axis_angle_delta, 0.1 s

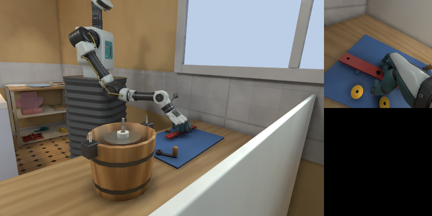R 610 -159 17, 12 25 -96, 90 -43 0, 29, tips 16 17 107, 16 77 108, 6 44 74, -10 40 66, -21 39 60. Base. Camera 746 -1074 366, -26 94 -23, 96 28 4

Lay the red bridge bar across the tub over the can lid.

position: 0.0 0.0 -0.2; thumb: 0.0 0.0 0.0; index: 0.0 0.0 0.0; middle: 0.0 0.0 0.0; ring: 0.0 0.0 0.0; little: 0.0 0.1 -0.1
base: 0.0 0.0 0.0
